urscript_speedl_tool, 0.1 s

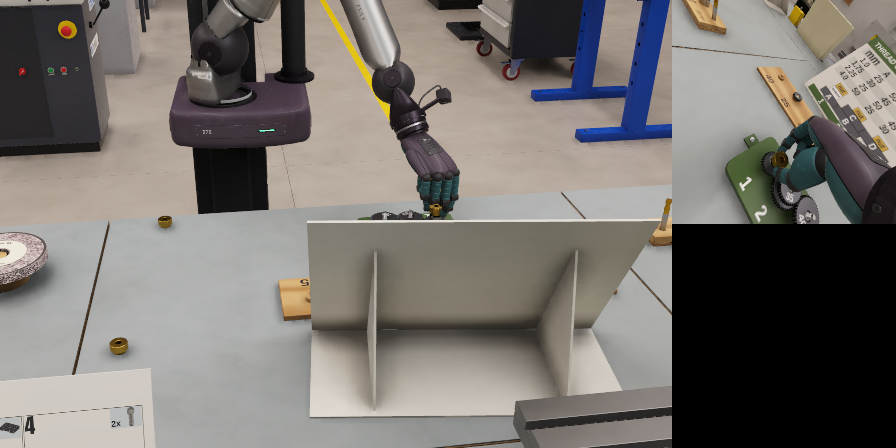R 181 639 1279, 0 100 0, 60 0 -80, 9, tips 12 29 125, 18 62 125, 7 45 69, -10 41 63, -22 41 56. Base. Camera 699, 0 47 88, 100 0 0

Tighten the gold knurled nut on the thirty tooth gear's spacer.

speedl(in_tool([0.000, 0.000, 0.000, 0.00, 0.00, 0.00]), a=5)
rq_move(255)
set_thumb([-0.040, -0.179, 0.050])
set_index([-0.024, 0.171, 0.048])
set_middle([0.000, 0.000, 0.000])
set_ring([0.000, 0.000, 0.000])
set_little([0.000, 0.000, 0.000])
set_base([0.000, 0.000, 0.00])
